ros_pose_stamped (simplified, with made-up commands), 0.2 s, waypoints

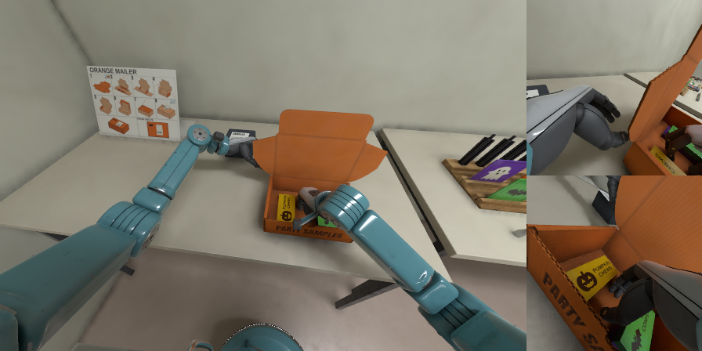R 479 -96 17, 0 1 -100, 98 19 0, 31, tips 15 24 124, 21 70 125, 4 70 125. L 617 37 100, -35 -75 -56, -90 43 0, 29, tips 15 -25 124, 21 -70 125, 4 -69 125. Base. Head 5 47. Camera 180 6 502, 68 6 -73, 9 -100 0
right_pose: {position: {x: 0.4793, y: -0.0961, z: 0.0174}, orientation: {x: -0.638, y: -0.770, z: -0.003, w: 0.003}}
right_gripper: {position: 0.0307}
right_thumb: {thumb_x: 0.0149, thumb_y: 0.0244, thumb_z: 0.1243}
right_index: {index_x: 0.0210, index_y: 0.0704, index_z: 0.1252}
right_middle: {middle_x: 0.0041, middle_y: 0.0698, middle_z: 0.1251}
left_pose: {position: {x: 0.6170, y: 0.0373, z: 0.0997}, orientation: {x: 0.472, y: -0.746, z: 0.253, w: 0.396}}
left_gripper: {position: 0.0294}
left_thumb: {thumb_x: 0.0149, thumb_y: -0.0248, thumb_z: 0.1240}
left_index: {index_x: 0.0211, index_y: -0.0696, index_z: 0.1254}
left_middle: {middle_x: 0.0042, middle_y: -0.0690, middle_z: 0.1249}
base: {forward: 0.0000, left: 0.0000, turn_left: 0.000}
head: {pan: 0.086, tilt: 0.819}

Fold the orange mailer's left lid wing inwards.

right_pose: {position: {x: 0.4783, y: -0.0972, z: 0.0064}, orientation: {x: -0.639, y: -0.770, z: -0.001, w: 0.000}}
right_gripper: {position: 0.0342}
right_thumb: {thumb_x: 0.0148, thumb_y: 0.0214, thumb_z: 0.1253}
right_index: {index_x: 0.0211, index_y: 0.0708, index_z: 0.1260}
right_middle: {middle_x: 0.0041, middle_y: 0.0698, middle_z: 0.1252}
left_pose: {position: {x: 0.6008, y: 0.0259, z: 0.0938}, orientation: {x: 0.469, y: -0.747, z: 0.252, w: 0.398}}
left_gripper: {position: 0.0293}
left_thumb: {thumb_x: 0.0146, thumb_y: -0.0245, thumb_z: 0.1240}
left_index: {index_x: 0.0211, index_y: -0.0694, index_z: 0.1247}
left_middle: {middle_x: 0.0042, middle_y: -0.0684, middle_z: 0.1249}
